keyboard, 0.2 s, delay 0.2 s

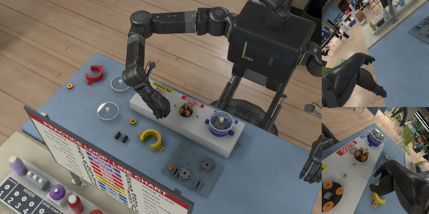R 0 1103 765, 0 100 1, 87 0 -50, 13, tips 15 27 124, 15 67 126, 6 43 73, -10 41 64, -22 40 58. L 516 1020 493, 0 100 0, 53 0 85, 96, tips 15 12 123, 21 -106 124, 4 -106 125, -13 -107 122, -28 -104 102. Base. Camera 1200, 0 81 59, 100 0 0

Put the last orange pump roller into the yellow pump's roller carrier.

R> d7 f9 s37 e16 ring 0 -1 0 little 0 -1 0
